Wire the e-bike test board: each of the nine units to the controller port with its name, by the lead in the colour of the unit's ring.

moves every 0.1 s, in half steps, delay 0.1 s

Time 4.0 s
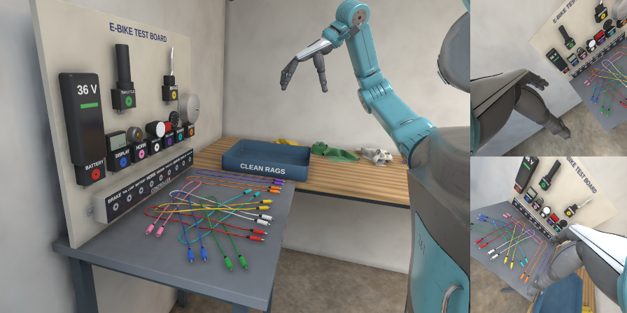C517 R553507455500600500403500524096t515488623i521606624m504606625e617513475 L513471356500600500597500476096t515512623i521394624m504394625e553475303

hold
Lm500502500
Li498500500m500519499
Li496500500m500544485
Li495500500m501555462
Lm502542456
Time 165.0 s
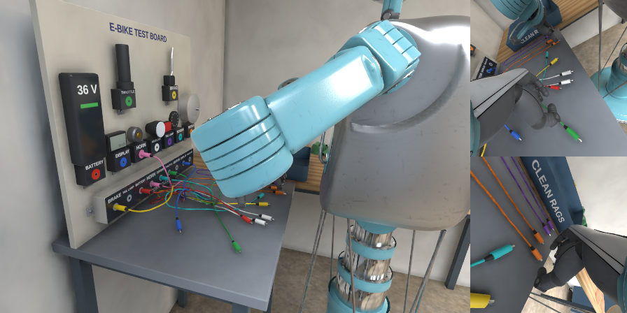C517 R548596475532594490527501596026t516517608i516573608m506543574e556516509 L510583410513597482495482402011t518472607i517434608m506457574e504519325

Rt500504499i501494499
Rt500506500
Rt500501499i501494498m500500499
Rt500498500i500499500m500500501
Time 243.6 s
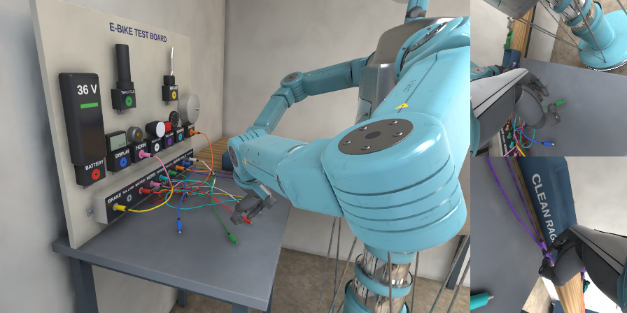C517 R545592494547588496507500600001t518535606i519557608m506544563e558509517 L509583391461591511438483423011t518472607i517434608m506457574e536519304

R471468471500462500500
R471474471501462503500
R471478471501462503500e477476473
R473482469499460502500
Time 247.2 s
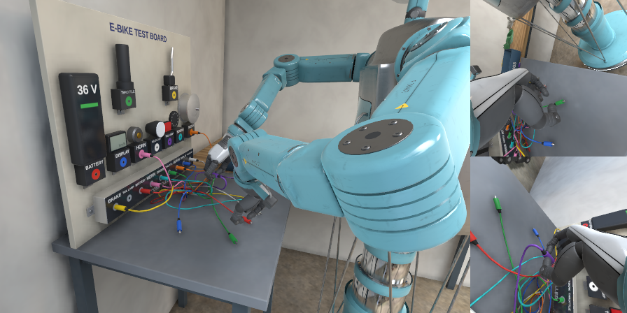C517 R486575438470593522441500419001t517535606i519557607m506545563e547495502 L509583391461591511438483423011t518472607i517434608m506457574e536519304

R480496479498474499500t502515492i503485489e492496483
R489498488499484502500t502517491i504483488e495500489
R495500497e499500497
R500500500500500500500t502512494i503486491m500500499e500502500
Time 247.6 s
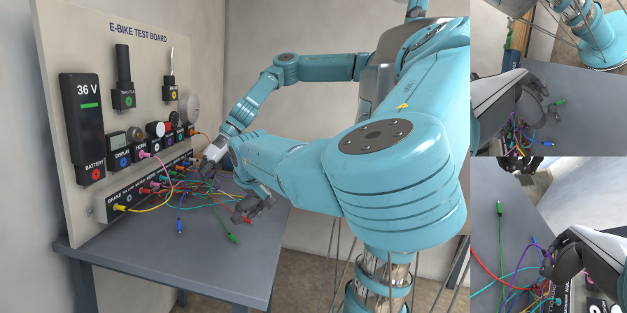C517 R483574435466593518452499412001t518536605i519557607m506545563e546495500 L509583391461591511438483423011t518472607i517434608m506457574e536519304

Rt501508497i502490494e500502500
hold
hold
B502500502
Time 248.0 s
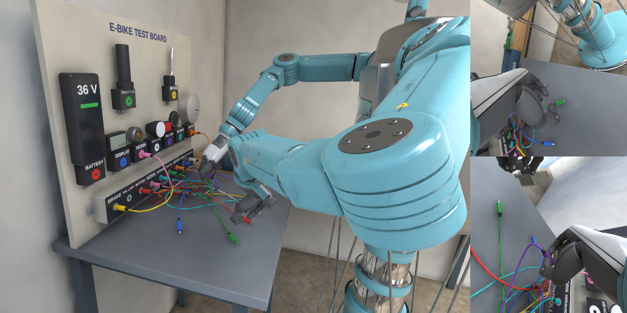C517 R483574435467593518452500413001t518535606i518557607m506545562e547495500 L509583391461591511438483423011t518472607i517434608m506457574e536519304

B512499510
B527498523
B541497535
B550497543
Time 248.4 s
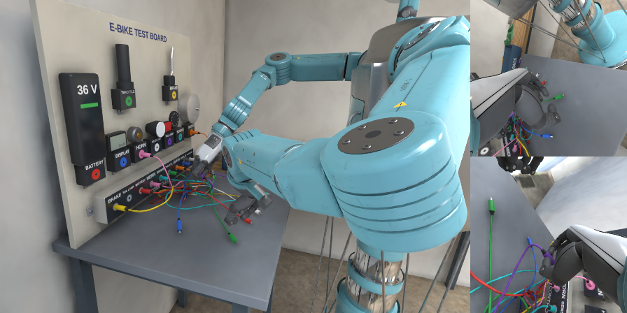C517 R472574431466593516457500410001t518535606i518557607m506545562e531495499 L501583388460591508444483419011t518472607i517434608m506457574e533519303

B553497546
B550497543
B541497535
B526498523
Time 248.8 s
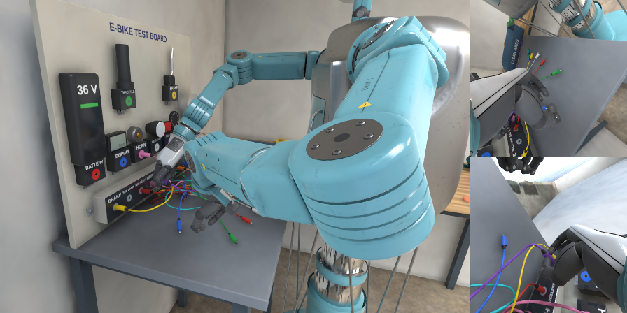C517 R448575418464593511470500405001t518535606i518557607m506545562e500495495 L482583380460591503455483412011t518472607i517434608m506457574e527519301

B510500510
Rt501510495i502488492m500500501
Rt501509496i502489493
hold
